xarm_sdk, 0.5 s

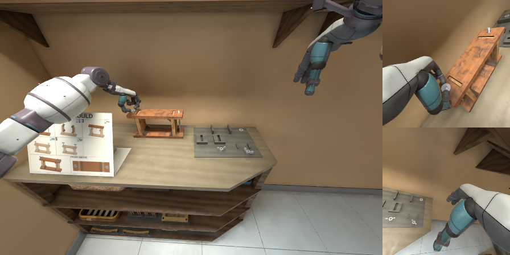R 737 -228 423, 0 0 -100, 98 -17 0, 119, tips 21 -14 152, 30 130 154, 6 130 155. L 810 552 179, 0 0 -100, -97 26 0, 11, tips 24 -36 133, 26 -79 135, 9 -55 85. Camera 228 23 547, 79 21 -58, 26 -97 0
right.set_servo_cartesian([737.4, -227.9, 423.2, 179.9, -0.1, 80.1])
right.set_gripper_position(850)
right.move_thumb(21.3, -13.6, 151.9)
right.move_index(29.9, 129.6, 153.6)
right.move_middle(5.8, 130.3, 154.5)
left.set_servo_cartesian([809.7, 552.1, 178.7, -180.0, 0.2, -104.8])
left.set_gripper_position(77)
left.move_thumb(23.7, -35.6, 133.1)
left.move_index(26.1, -79.0, 134.8)
left.move_middle(8.8, -54.6, 84.9)

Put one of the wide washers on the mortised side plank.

right.set_servo_cartesian([737.5, -228.1, 423.1, 179.9, -0.1, 80.1])
right.move_thumb(21.2, -13.5, 151.9)
left.set_servo_cartesian([809.8, 551.4, 168.6, -180.0, 0.2, -104.8])
left.set_gripper_position(55)
left.move_thumb(24.1, -38.0, 132.1)
left.move_index(26.3, -77.0, 134.0)
left.move_middle(8.8, -54.6, 85.0)
